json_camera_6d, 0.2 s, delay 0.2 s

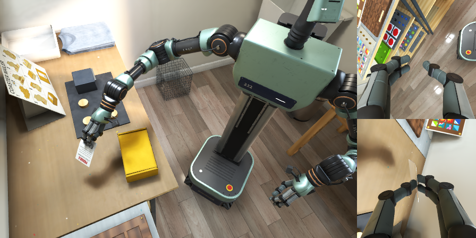R -360 91 900, -47 88 4, -24 -8 -97, 0, tips 0 -6 143, 12 6 145, -12 7 146. L 370 297 850, -61 59 53, 42 -33 85, 26, tips 0 22 145, 12 -21 146, -12 -21 147. Base. Camera 1028, 7 -57 -82
{"right": {"position": [-0.360, 0.091, 0.900], "rotation": [0.850, 0.465, -0.249, -0.239, -0.083, -0.968], "gripper": 0.000, "thumb": [0.000, -0.006, 0.143], "index": [0.012, 0.006, 0.145], "middle": [-0.012, 0.007, 0.146]}, "left": {"position": [0.370, 0.297, 0.850], "rotation": [-0.675, -0.736, 0.047, 0.419, -0.330, 0.846], "gripper": 0.026, "thumb": [0.000, 0.022, 0.145], "index": [0.012, -0.021, 0.146], "middle": [-0.012, -0.021, 0.147]}, "base": [0.000, 0.000, 0.000]}

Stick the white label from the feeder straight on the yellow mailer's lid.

{"right": {"position": [-0.361, 0.090, 0.901], "rotation": [0.850, 0.463, -0.251, -0.240, -0.084, -0.967], "gripper": 0.000, "thumb": [0.000, 0.001, 0.140], "index": [0.012, -0.001, 0.142], "middle": [-0.012, -0.001, 0.142]}, "left": {"position": [0.370, 0.297, 0.850], "rotation": [-0.676, -0.735, 0.048, 0.420, -0.331, 0.845], "gripper": 0.026, "thumb": [0.000, 0.022, 0.145], "index": [0.012, -0.020, 0.146], "middle": [-0.012, -0.022, 0.147]}, "base": [-0.008, 0.018, 0.121]}
